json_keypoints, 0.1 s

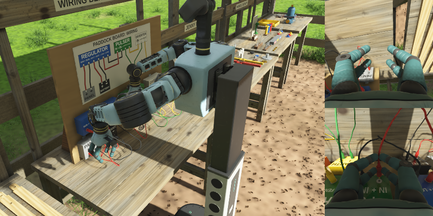R 486 -49 208, 2 0 -100, 0 100 0, 1, tips 19 -9 130, 19 8 130, -19 12 130, -19 -11 130. L 296 408 236, 7 -1 -100, 17 98 0, 35, tips 19 26 131, 19 -26 131, -19 -26 131, -19 26 131. Base. Camera -446 1030 992, 49 -72 -49, -83 -56 -2
{"right": {"points": [484.2, -48.7, 328.0, 486.3, -59.2, 208.1, 486.4, -38.5, 208.0], "thumb": [18.7, -8.5, 129.7], "index": [18.6, 8.3, 129.9], "middle": [-18.6, 11.8, 130.2], "ring": [-18.6, -11.3, 130.5]}, "left": {"points": [286.7, 409.3, 356.0, 300.4, 435.3, 236.4, 290.7, 380.7, 236.2], "thumb": [18.9, 25.7, 130.8], "index": [18.6, -26.0, 131.0], "middle": [-18.6, -26.2, 131.2], "ring": [-18.6, 25.8, 131.0]}, "base": [0.0, 0.0, 0.000]}

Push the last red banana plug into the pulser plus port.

{"right": {"points": [489.7, -48.2, 327.4, 492.7, -58.4, 207.5, 492.7, -38.4, 207.4], "thumb": [18.6, 8.1, 121.1], "index": [18.6, -16.5, 115.0], "middle": [-18.6, -15.1, 115.4], "ring": [-18.6, 16.6, 114.7]}, "left": {"points": [287.0, 409.3, 355.9, 300.4, 435.2, 236.3, 290.8, 380.8, 236.2], "thumb": [18.9, 25.8, 130.8], "index": [18.6, -25.6, 130.8], "middle": [-18.6, -26.3, 131.1], "ring": [-18.6, 25.7, 130.8]}}
